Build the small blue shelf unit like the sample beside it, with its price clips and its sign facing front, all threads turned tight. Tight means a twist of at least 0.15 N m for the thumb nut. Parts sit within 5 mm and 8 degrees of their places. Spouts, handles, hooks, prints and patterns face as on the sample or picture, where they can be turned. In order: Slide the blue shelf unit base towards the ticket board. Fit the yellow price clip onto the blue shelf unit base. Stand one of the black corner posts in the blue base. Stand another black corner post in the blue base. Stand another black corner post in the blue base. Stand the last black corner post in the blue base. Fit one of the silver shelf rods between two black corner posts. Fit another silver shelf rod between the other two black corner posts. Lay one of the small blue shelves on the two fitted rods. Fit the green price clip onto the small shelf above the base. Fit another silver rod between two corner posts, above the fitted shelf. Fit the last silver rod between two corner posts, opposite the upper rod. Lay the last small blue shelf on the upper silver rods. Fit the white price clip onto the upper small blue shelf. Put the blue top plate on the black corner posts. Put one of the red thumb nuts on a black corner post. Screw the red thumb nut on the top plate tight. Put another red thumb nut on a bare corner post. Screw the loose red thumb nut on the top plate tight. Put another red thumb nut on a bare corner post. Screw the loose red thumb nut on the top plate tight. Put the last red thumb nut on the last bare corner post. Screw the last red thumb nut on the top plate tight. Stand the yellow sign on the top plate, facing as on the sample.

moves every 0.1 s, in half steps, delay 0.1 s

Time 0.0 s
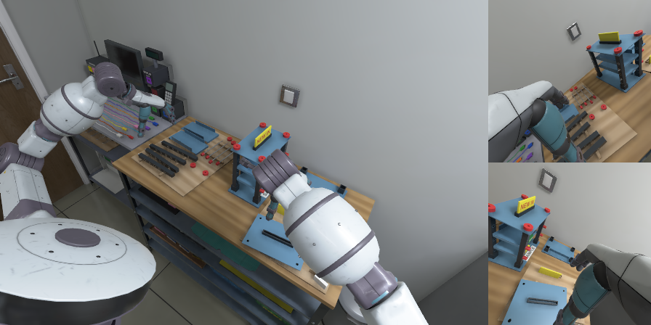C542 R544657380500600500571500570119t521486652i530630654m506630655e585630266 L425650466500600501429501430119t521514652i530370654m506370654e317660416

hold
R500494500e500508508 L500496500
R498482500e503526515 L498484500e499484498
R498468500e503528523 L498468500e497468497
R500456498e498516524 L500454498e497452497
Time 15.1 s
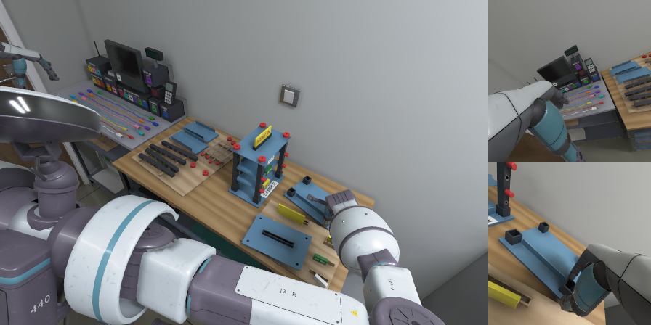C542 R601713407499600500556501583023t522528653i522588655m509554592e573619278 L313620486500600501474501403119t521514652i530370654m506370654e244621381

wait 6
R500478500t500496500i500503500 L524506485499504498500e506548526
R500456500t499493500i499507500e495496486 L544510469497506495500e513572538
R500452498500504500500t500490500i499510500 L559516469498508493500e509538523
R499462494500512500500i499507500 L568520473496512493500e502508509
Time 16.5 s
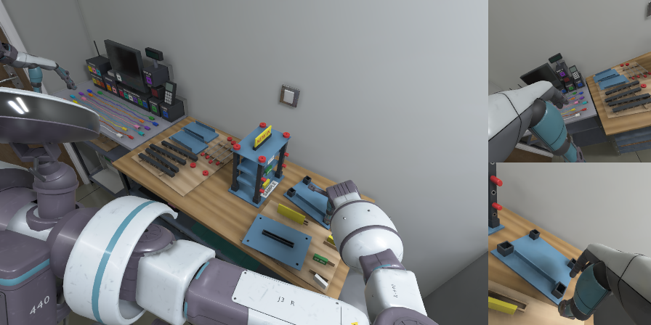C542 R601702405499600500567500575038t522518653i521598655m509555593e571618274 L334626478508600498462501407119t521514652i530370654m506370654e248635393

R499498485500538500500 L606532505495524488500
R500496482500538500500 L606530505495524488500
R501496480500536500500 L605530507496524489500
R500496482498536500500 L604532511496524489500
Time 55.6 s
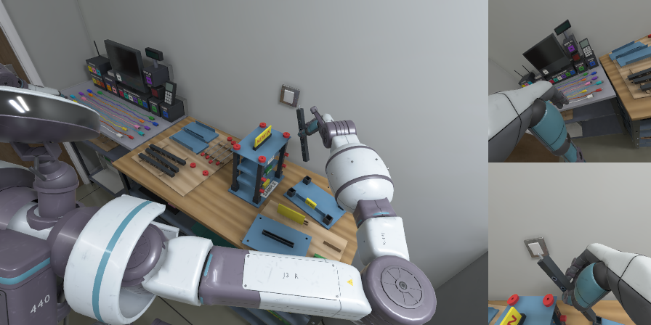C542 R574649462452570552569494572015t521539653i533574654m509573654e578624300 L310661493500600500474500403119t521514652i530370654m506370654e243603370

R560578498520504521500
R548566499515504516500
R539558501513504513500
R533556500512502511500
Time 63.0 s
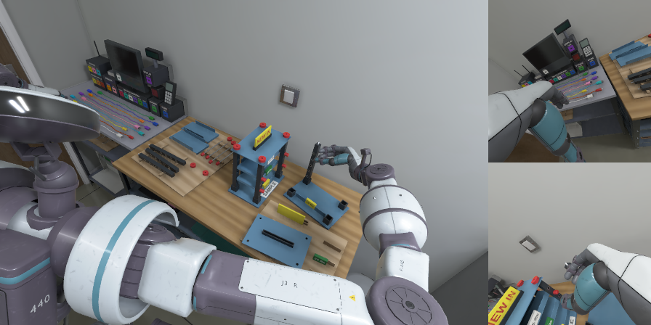C542 R585658439419541542551514585032t521532653i534584654m509584654e576621287 L310661493500600500474500403119t521514652i530370654m506370654e243603370

R445410462488470507500
R444412466486470507500
R440414469485470505500
R427422476483470502500
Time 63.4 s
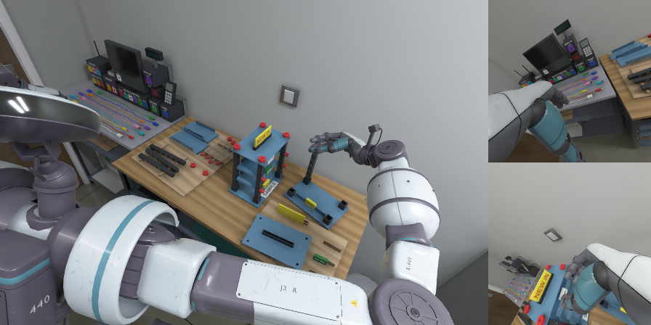C542 R573638430410539521532525592032t521532653i534584654m509584654e576619287 L310661493500600500474500403119t521514652i530370654m506370654e243603370

R413434485482470500500
R402452499482472498500
R392468511482472496500
R388484521483474494500e511558593
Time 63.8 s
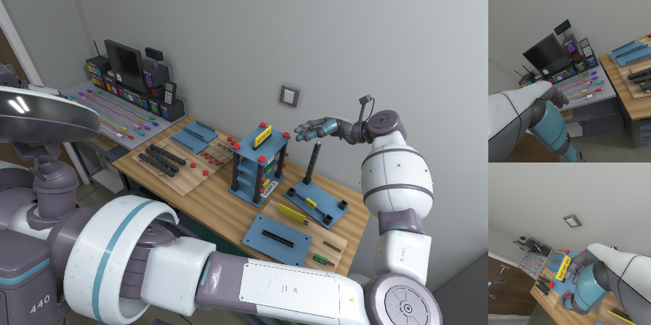C542 R555624426409541497513537592032t521532653i534584654m509584654e578626295 L310661493499600500474500403119t521514652i530370654m506370654e243603370

R387494526483476492500e507546600
R388502531486478490500
R387506533488480491500
R387508533488482489500
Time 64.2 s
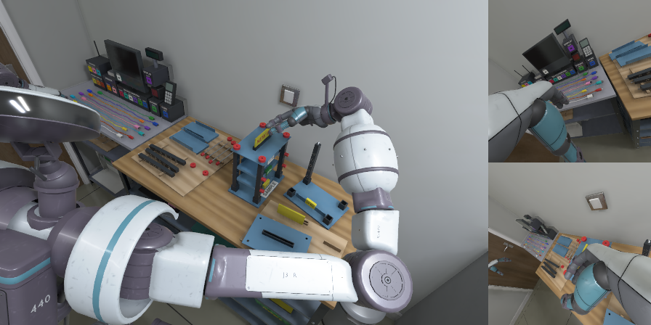C542 R532623430414544476500547588032t521532653i534584654m509584654e579636315 L310661493499600500474500403119t521514652i530370654m506370654e243603370

R389510533487482487500
R389512533487484487500
R389512533489484485500e479506604
R389512533490486483500
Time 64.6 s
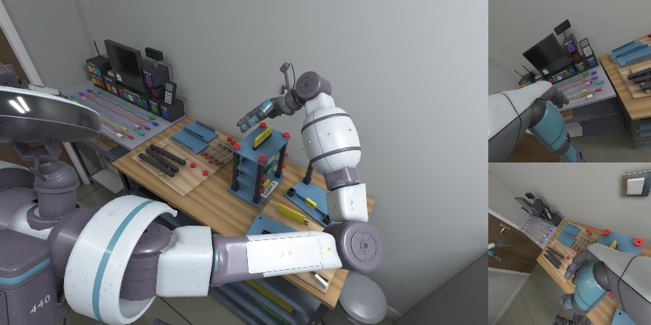C542 R508625436422549461494556583032t521532653i534584654m509584654e576642339 L310661493499600500474500403119t521514652i530370654m506370654e243603370

R390510531492488484500
R390510531492488482500
R390510531493488480500
R387512533493490478500
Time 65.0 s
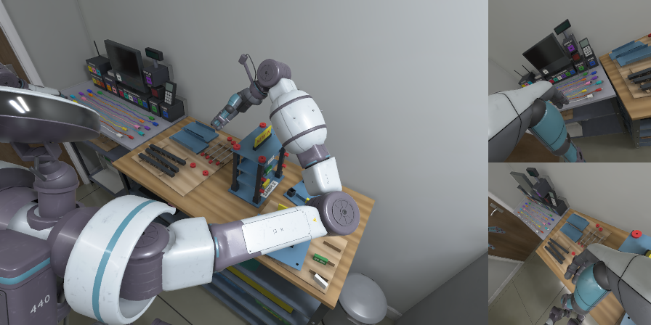C542 R485628442433555450493563578032t521532653i534584654m509584654e569642362 L310661493499600500474500403119t521514652i530370654m506370654e243603370

R387512533493490478500e441472609
R388512531493490476500e441452599
R389514533496492474500e442428589
R393520536498492473500e434428587
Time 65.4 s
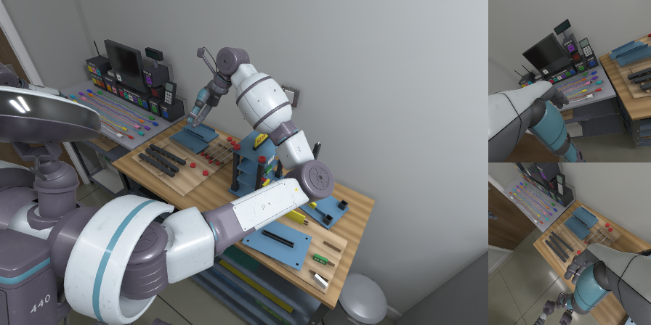C542 R461631449448562441498568573032t521532653i534584654m509584654e557636386 L310661493499600500474499403119t521514652i530370654m506370654e243603370

R396528539499492471500e427424583
R402540547499494469500e420418577
R409548552502496466500e415418570
R427564557504496464500e409446569
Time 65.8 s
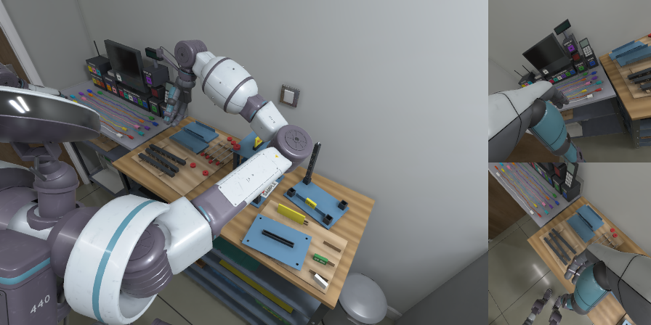C542 R440637457466570437508569572032t521532653i534584654m509584654e541619404 L310661493499600500474500403119t521514652i530370654m506370654e243603370

R442574560509498463500e410486565
R456582562511500464500e414502558
R467586562513500464500e421498547
R473588561517502465500
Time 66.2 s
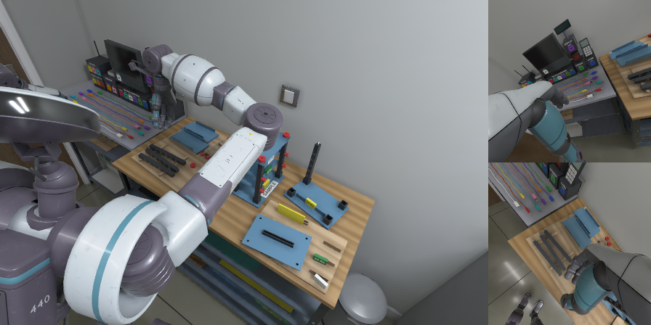C542 R427652470488578439525562575032t521532653i534584654m509584654e521613418 L310661493499600500474500403119t521514652i530370654m506370654e243603370

R473588561519502465500
R471588559521504466500
R471586559522504466500
R474584558526504469500e423510529
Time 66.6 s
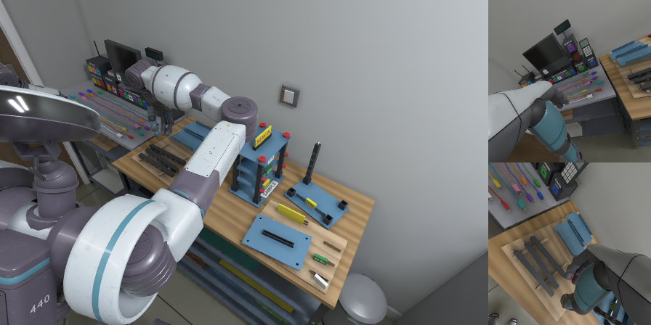C542 R422671483508585448540544580032t521532653i534584654m509584654e504613427 L310661493499600500474500403119t521514652i530370654m506370654e243603370

R475584554526504469500e422510525
R475586552526504469500e416518523
R475588554527504472500e414542523
R480586542522504476500e437576516
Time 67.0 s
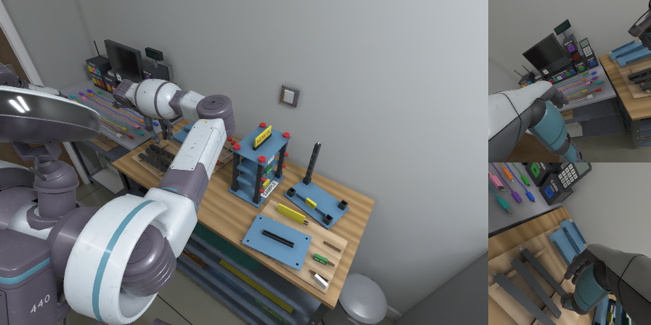C542 R417689495528589463551520584032t521532653i534584654m509584654e485616433 L310661493499600500474500403119t521514652i530370654m506370654e243603370

R485576529516502485500e456592510
R494550515510500492500e483566502
R503522505
hold
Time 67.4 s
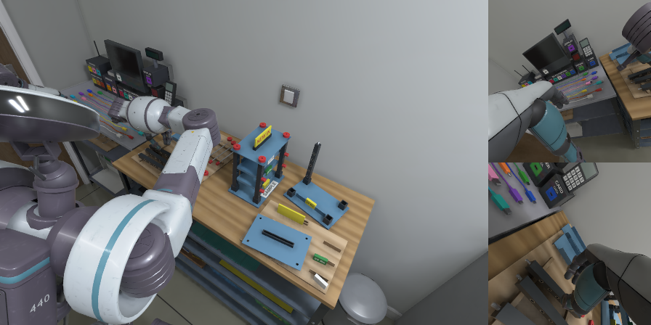C542 R414704503538588473554503584032t521532653i534584654m509584654e475631435 L310661493500600500474500403119t521514652i530370654m506370654e243603370

R500500498
hold
hold
hold
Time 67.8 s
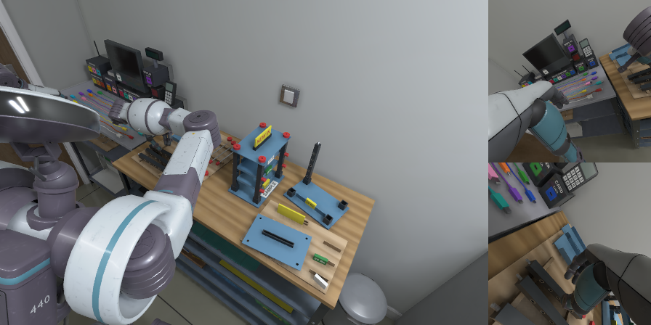C542 R414704502538588474553502585032t521532653i534584654m509584654e475631435 L310661493500600500474500403119t521514652i530370654m506370654e243603370

hold
hold
R500518500e500528498
R500534500498500500500e501550496
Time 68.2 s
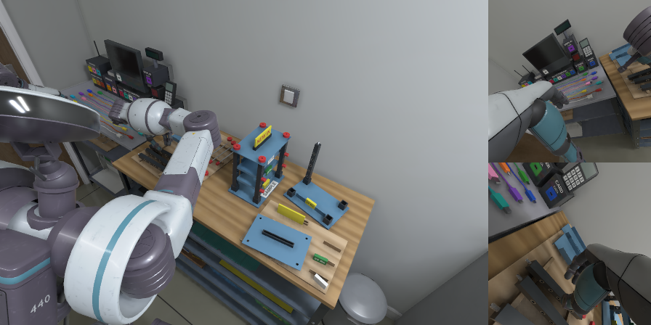C542 R414704503538588473553502585032t521532653i534584654m509584654e475631435 L310661493500600500474500403119t521514652i530370654m506370654e243603370

R502540499e501544496
R502532500
R500524502
R498522500
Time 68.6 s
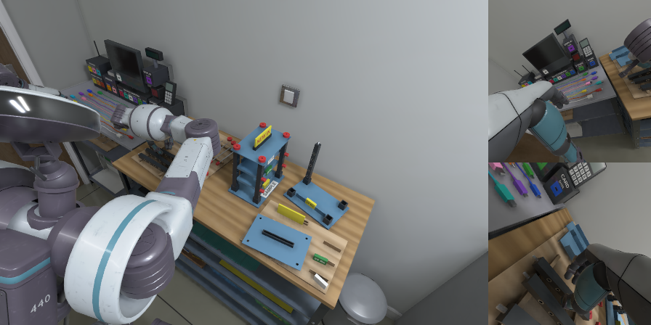C542 R414711503538588473553503584032t521532653i534584654m509584654e475639434 L310661493500600500474500403119t521514652i530370654m506370654e243603370

R500514498
hold
hold
R500500500
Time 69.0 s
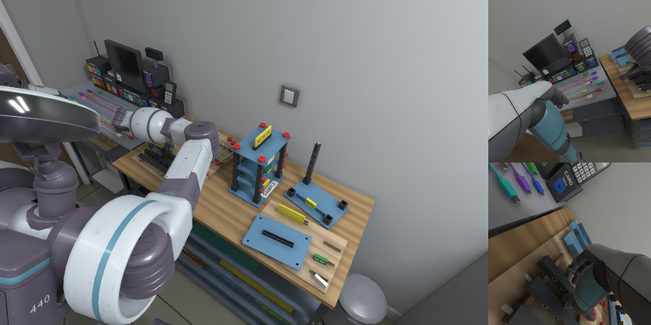C542 R414714502538588473553503584032t521532653i534584654m509584654e475641434 L310661493500600500474500403119t521514652i530370654m506370654e243603370

Rt500502500m500498500
Rt500505500i500496500m500495500
hold
Rt500505500m500495500
Rt500499500i500496500m500495500
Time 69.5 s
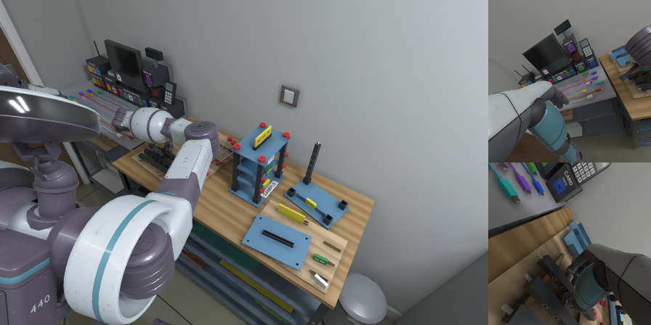C542 R414714502538588473553503585024t521536653i534581654m509579654e475641434 L310661493500600500474500403119t521514652i530370654m506370654e243603370

Ri500496500m500495500
Rm500495500
Ri500496500m500498500
Ri500496500m500501500
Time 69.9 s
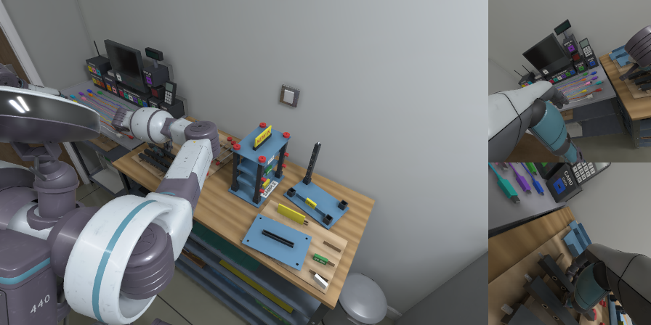C542 R414714502538588473553503585020t521535653i534577654m509574655e475641434 L310661493500600500474500403119t521514652i530370654m506370654e243603370

Ri500496500
Ri500496500
Ri500496500
Rt500502500i500501500
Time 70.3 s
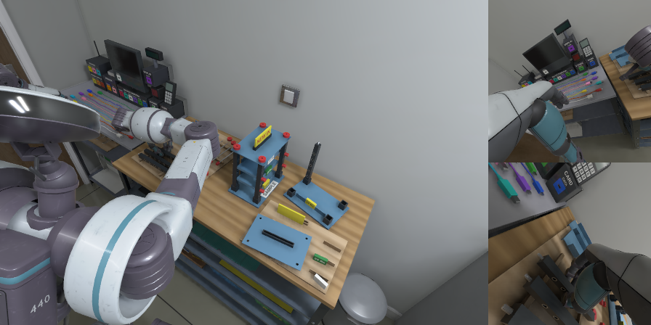C542 R414714502538588473553503584020t521534653i534573655m509575655e475641434 L310661493500600500474500403119t521514652i530370654m506370654e243603370

Rt501508498i499499499m500497499
Rt501513497i499497499m500495498
Rt501515496i499493498m499493497
R500498500
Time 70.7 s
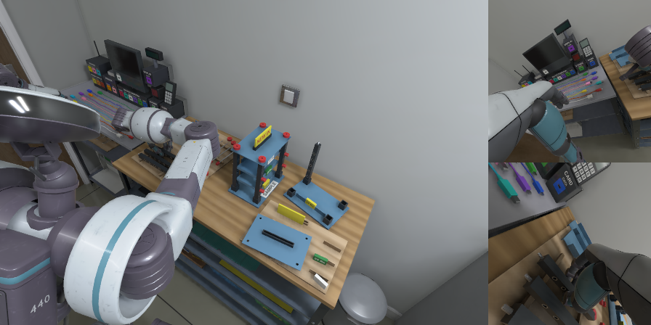C542 R414714502538588473553503584015t521538653i533573655m509574654e475641434 L310661493500600500474500403119t521514652i530370654m506370654e243603370

R500492500i499492497m499494498
R500484500
R500474500
R500468500t502513497
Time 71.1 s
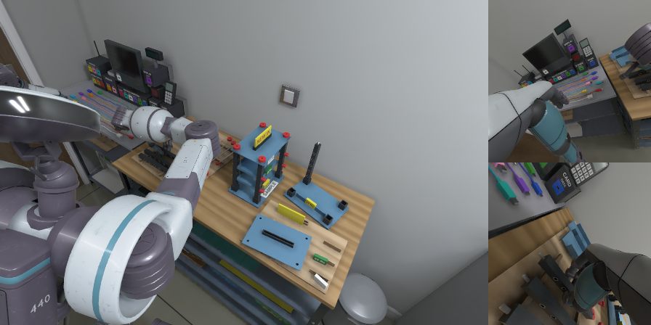C542 R414712502538588473553503585015t521538653i534572654m509573654e475641434 L310661493500600500474500403119t521514652i530370654m506370654e243603370

R500462500
R500462500
R500474500
hold
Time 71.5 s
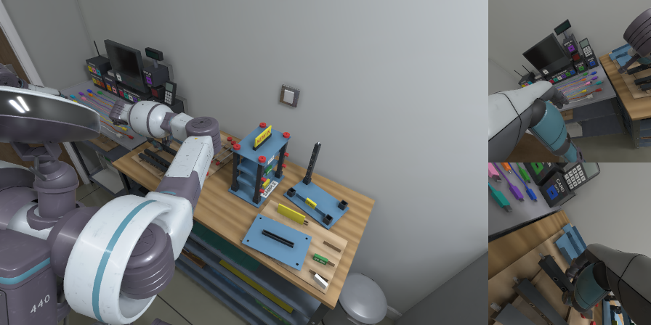C542 R414705502538588473553503585015t521538653i534572654m509573654e476637434 L310661493500600500474500403119t521514652i530370654m506370654e243603370

hold
hold
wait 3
R518480478e527472498
R535460455e553436494
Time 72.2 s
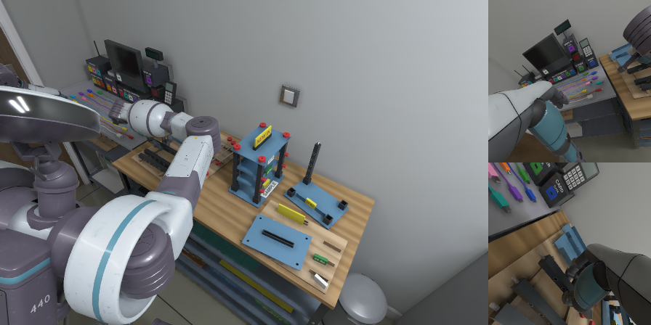C542 R414704502538588473553503584015t521538653i534572654m509573654e476637434 L310661493500600500474500403119t521514652i530370654m506370654e243603370

R550444438e569400488
R556440429e566378481
R559436426e560368473
R557434425e555366466
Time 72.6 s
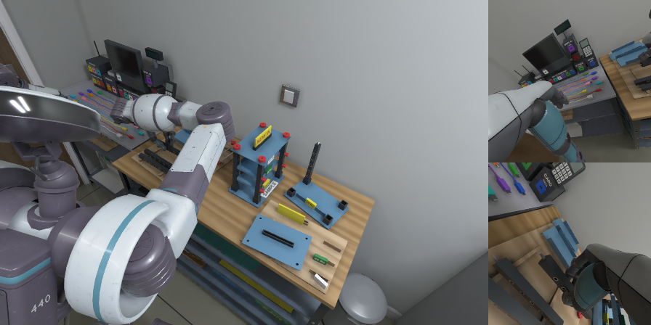C542 R424695491539588474553502585015t521538653i534572654m509573654e489618432 L310661493500600500474500403119t521514652i530370654m506370654e243603370

R559436426e561396459
R561438426e565410454
R563440427498502501500e556404448
R562436429500502502500e552390436
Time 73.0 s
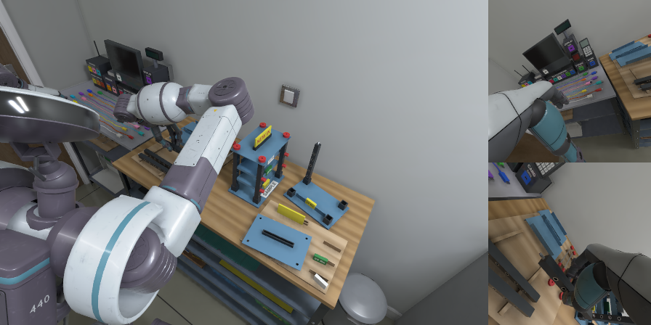C542 R436682475538589474553502585015t521538653i534572654m509573654e502595424 L310661493500600500474500403119t521514652i530370654m506370654e243603370

R565438427500502502500e561412432
R567438428501502502500e574442431
R572442431501502504500e586460426
R576444434503502505500e589468421
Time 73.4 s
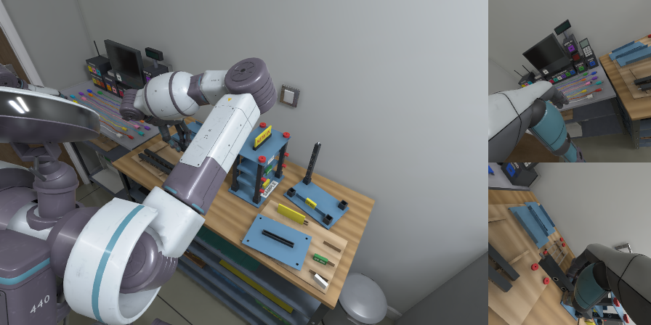C542 R449669460536590475553502585015t521538653i534572654m509573654e516577410 L310661493500600500474500403119t521514652i530370654m506370654e243603370

R577446434504502507500e591476413
R579448435504504507500e595482403
R581450435506504510500e595492393
R583452438508504510500e603516389
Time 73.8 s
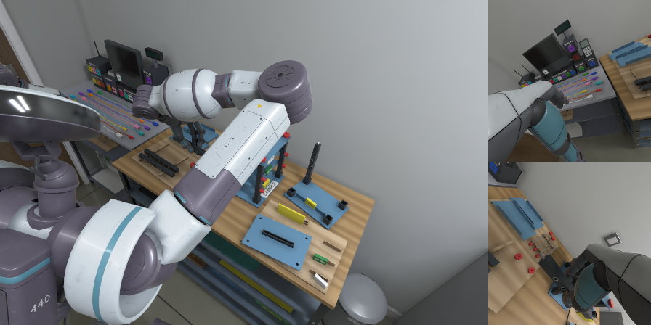C542 R466657446531592478554501584015t521538653i534572654m509573654e535572391 L310661493500600500474500403119t521514652i530370654m506370654e243603370

R588454441510504511500
R595460445509504513500
R597462449511504515500
R598466451514504518500e585560343
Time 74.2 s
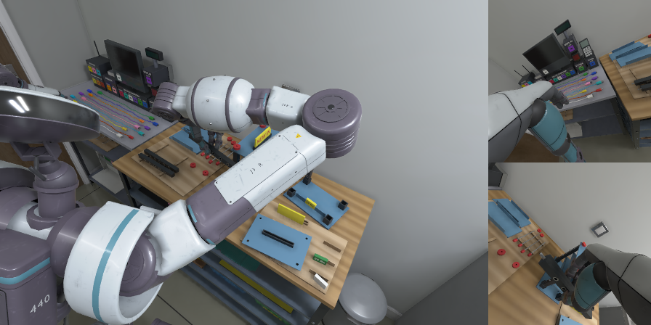C542 R484648434522596485556500583015t521538653i534572654m509573654e557577365 L310661493500600500474500403119t521514652i530370654m506370654e243603370

R597470457516504518500m500493497e573572343
R596474461516504518500e557582349
R597480466516506518500e546592353
R598486468516506518500e532600358
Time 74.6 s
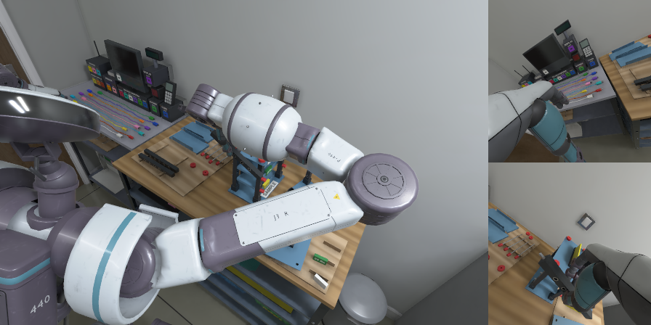C542 R505642425508600496559498581014t521538653i534572654m509573654e574593331 L310661493500600500474500403119t521514652i530370654m506370654e243603370

R604490471518506521500e518612364
R607494474520506521500e507614366
R612500478520506521500
R614504480520506521500
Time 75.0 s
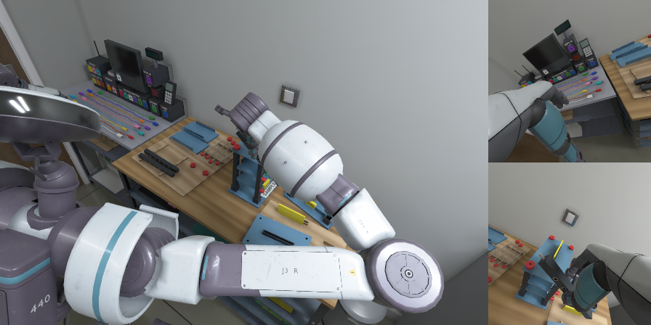C542 R526639419493599509562497578014t521538653i534572654m509573654e578616302 L310661493500600500474500403119t521514652i530370654m506370654e243603370

R615508484520506521500e473568389 Le500500500
R613516490519506523500
R612522494519506523500
R611526500522506522500
